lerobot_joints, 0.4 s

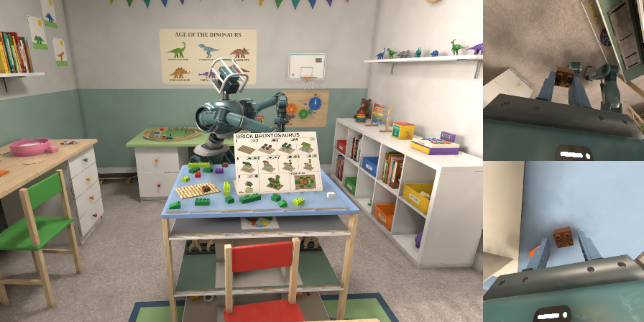R joints 105 32 -121 79 -72 71 -35, 547 -210 34, 0 -1 -100, -97 25 0, 54. L joints 125 67 -114 131 -74 87 -127, 330 251 129, -1 -1 -100, -15 -99 1, 30. Torso joints 257. Base. Camera 1320 -1566 584, -57 77 -31, 80 59 0
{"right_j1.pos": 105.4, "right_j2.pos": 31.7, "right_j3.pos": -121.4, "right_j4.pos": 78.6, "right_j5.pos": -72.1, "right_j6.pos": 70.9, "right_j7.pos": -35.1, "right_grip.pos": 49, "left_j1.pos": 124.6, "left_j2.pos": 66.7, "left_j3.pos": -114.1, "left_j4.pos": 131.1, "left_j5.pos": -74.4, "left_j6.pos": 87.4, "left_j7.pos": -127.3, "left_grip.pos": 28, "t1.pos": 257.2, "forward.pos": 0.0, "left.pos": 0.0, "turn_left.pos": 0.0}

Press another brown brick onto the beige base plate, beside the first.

{"right_j1.pos": 105.1, "right_j2.pos": 31.9, "right_j3.pos": -121.3, "right_j4.pos": 78.6, "right_j5.pos": -72.0, "right_j6.pos": 70.4, "right_j7.pos": -35.4, "right_grip.pos": 13, "left_j1.pos": 124.6, "left_j2.pos": 66.6, "left_j3.pos": -114.1, "left_j4.pos": 131.1, "left_j5.pos": -74.3, "left_j6.pos": 87.5, "left_j7.pos": -127.3, "left_grip.pos": 0, "t1.pos": 257.2, "forward.pos": 0.0, "left.pos": 0.1, "turn_left.pos": 0.0}
